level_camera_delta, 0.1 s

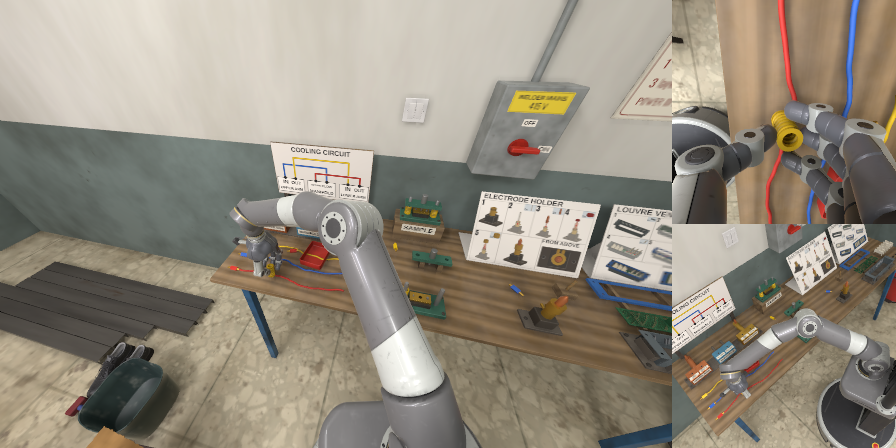R -263 687 583, 3 100 9, 24 -10 97, 22, tips 0 -19 173, 30 9 175, 0 27 179, -30 8 175. Base. Camera 747, 0 63 78, 100 0 0

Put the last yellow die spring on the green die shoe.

R501463500500500500485t500507498i500500500m500483495r500500500 B500500500
